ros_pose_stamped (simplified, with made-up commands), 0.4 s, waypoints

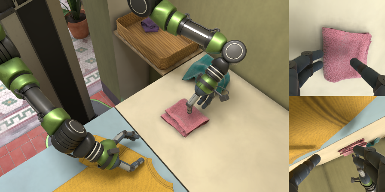R 478 -147 45, 41 74 -54, -73 61 29, 60, tips 0 -39 146, 12 38 147, -12 38 147. L 575 106 63, -7 -18 -98, -34 -92 19, 49, tips 0 33 146, 12 -33 147, -12 -33 147. Base. Camera 683 -412 776, -33 51 -79, 84 54 0
right_pose: {position: {x: 0.4780, y: -0.1472, z: 0.0448}, orientation: {x: -0.307, y: 0.821, z: 0.315, w: 0.365}}
right_gripper: {position: 0.0601}
right_thumb: {thumb_x: 0.0000, thumb_y: -0.0393, thumb_z: 0.1457}
right_index: {index_x: 0.0115, index_y: 0.0379, index_z: 0.1467}
right_middle: {middle_x: -0.0115, middle_y: 0.0379, middle_z: 0.1465}
left_pose: {position: {x: 0.5748, y: 0.1060, z: 0.0626}, orientation: {x: 0.979, y: -0.177, z: -0.018, w: 0.096}}
left_gripper: {position: 0.0487}
left_thumb: {thumb_x: 0.0000, thumb_y: 0.0333, thumb_z: 0.1457}
left_index: {index_x: 0.0115, index_y: -0.0326, index_z: 0.1466}
left_middle: {middle_x: -0.0115, middle_y: -0.0325, middle_z: 0.1468}
base: {forward: 0.0000, left: 0.0000, turn_left: 0.000}

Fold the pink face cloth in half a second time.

right_pose: {position: {x: 0.4781, y: -0.1474, z: 0.0448}, orientation: {x: -0.307, y: 0.821, z: 0.315, w: 0.365}}
right_gripper: {position: 0.0607}
right_thumb: {thumb_x: 0.0000, thumb_y: -0.0396, thumb_z: 0.1457}
right_index: {index_x: 0.0115, index_y: 0.0383, index_z: 0.1468}
right_middle: {middle_x: -0.0115, middle_y: 0.0384, middle_z: 0.1466}
left_pose: {position: {x: 0.5408, y: 0.0814, z: 0.0614}, orientation: {x: 0.985, y: -0.170, z: -0.003, w: 0.017}}
left_gripper: {position: 0.0417}
left_thumb: {thumb_x: 0.0000, thumb_y: 0.0298, thumb_z: 0.1457}
left_index: {index_x: 0.0115, index_y: -0.0290, index_z: 0.1466}
left_middle: {middle_x: -0.0115, middle_y: -0.0289, middle_z: 0.1468}
base: {forward: 0.0001, left: -0.0002, turn_left: 0.000}
